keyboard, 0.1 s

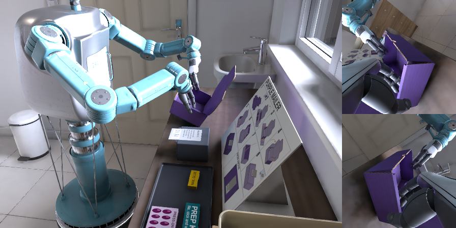R 62 489 986, 27 96 -1, 18 -4 98, 25, tips 15 28 124, 21 69 126, 4 68 126. L 109 490 1229, 25 96 -9, 20 4 98, 26, tips 15 -28 124, 21 -70 126, 4 -68 126. Base. Camera 586, -2 46 89, 100 4 0

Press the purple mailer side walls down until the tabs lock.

R> a5 f3 w1 k1 l3 x15 index 0 -1 0 L> a5 f3 w1 k1 l3 x15 middle 0 1 0
